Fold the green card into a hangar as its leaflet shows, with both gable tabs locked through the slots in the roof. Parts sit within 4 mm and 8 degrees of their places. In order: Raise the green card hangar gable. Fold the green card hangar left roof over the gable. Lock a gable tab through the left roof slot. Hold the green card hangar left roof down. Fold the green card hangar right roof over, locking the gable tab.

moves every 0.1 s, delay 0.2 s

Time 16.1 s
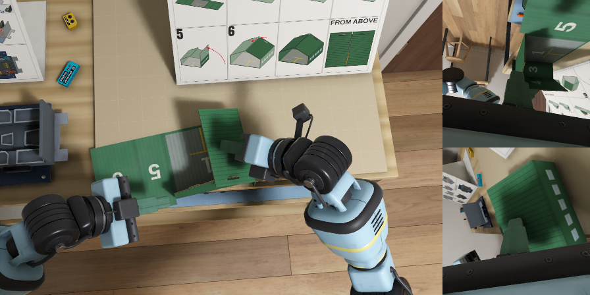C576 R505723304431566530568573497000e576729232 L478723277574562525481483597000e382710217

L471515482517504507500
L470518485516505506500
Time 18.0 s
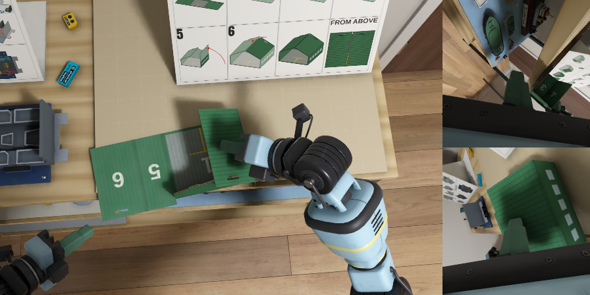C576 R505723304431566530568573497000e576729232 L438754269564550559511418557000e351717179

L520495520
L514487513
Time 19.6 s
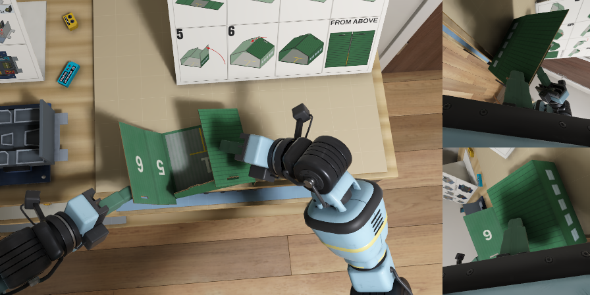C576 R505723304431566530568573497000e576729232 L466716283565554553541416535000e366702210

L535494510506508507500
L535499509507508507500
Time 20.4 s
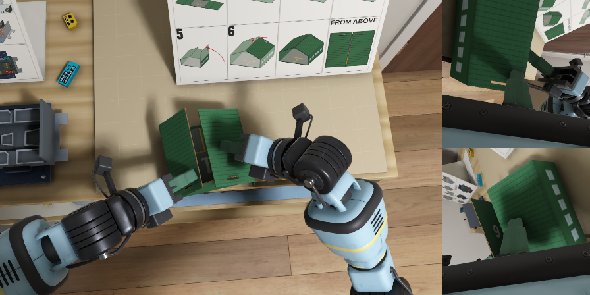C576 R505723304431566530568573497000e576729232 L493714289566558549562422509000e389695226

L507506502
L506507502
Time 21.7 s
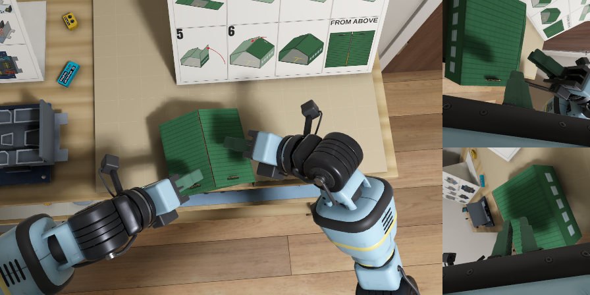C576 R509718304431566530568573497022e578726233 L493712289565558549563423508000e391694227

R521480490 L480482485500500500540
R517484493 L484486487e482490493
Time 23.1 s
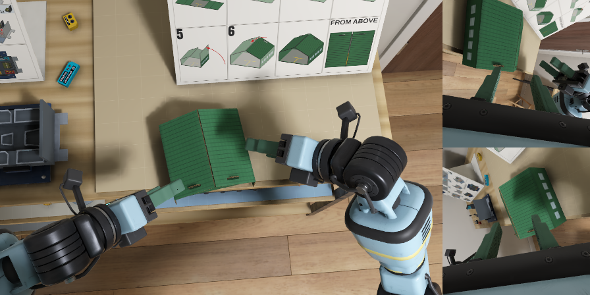C576 R520707300431566530568573497050e586721232 L483703281565558549563423508050e379688223

done
